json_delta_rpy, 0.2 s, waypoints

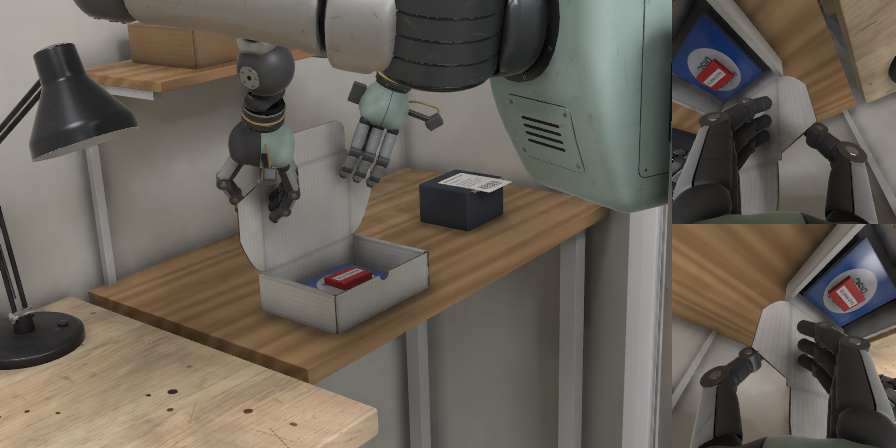R 694 4 177, 27 31 -91, -88 46 -11, 33, tips 0 -27 145, 23 24 147, 0 24 147, -23 23 147. L 615 215 178, 41 -4 -91, 34 93 11, 30, tips 0 25 145, 23 -23 146, 0 -22 147, -23 -24 147. Base. Camera -717 738 616, 85 -41 -32, -45 -89 -6

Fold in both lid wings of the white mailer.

{"right": {"position": {"x": -4.5, "y": 0.0, "z": 2.0}, "rotation": {"roll": 2.2, "pitch": 2.4, "yaw": -7.3}, "grip": 0.10, "thumb": {"thumb_x": 0.0, "thumb_y": 15.3, "thumb_z": -5.6}, "index": {"index_x": 0.0, "index_y": -6.6, "index_z": -2.1}, "middle": {"middle_x": 0.0, "middle_y": -6.6, "middle_z": -2.1}, "ring": {"ring_x": 0.0, "ring_y": -7.5, "ring_z": -2.5}}, "left": {"position": {"x": -3.6, "y": -2.7, "z": 2.0}, "rotation": {"roll": -3.0, "pitch": 0.5, "yaw": 7.3}, "grip": 0.12, "thumb": {"thumb_x": 0.0, "thumb_y": -14.5, "thumb_z": -5.0}, "index": {"index_x": 0.0, "index_y": 5.8, "index_z": -2.0}, "middle": {"middle_x": 0.0, "middle_y": 6.8, "middle_z": -2.0}, "ring": {"ring_x": 0.0, "ring_y": 9.0, "ring_z": -3.0}}, "base": {"forward": -0.1, "left": 0.0, "turn_left": 0.0}}
